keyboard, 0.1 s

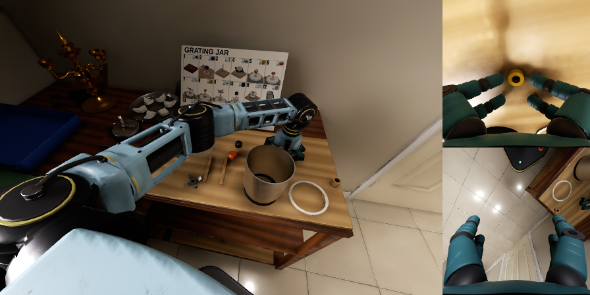R 420 146 22, 0 100 0, -48 0 88, 112, tips 19 -66 131, 19 66 131, -19 66 131, -19 -66 131. L 222 521 407, 0 100 0, 93 0 -36, 32, tips 19 24 109, 19 -24 109, -19 -24 109, -19 24 109. Base. Head 33 49. Camera 526, 0 75 66, 100 0 0

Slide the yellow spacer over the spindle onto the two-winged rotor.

L> x17 thumb 0 -3 -1 index 0 4 -2 middle 0 4 -2 ring 0 -4 -2
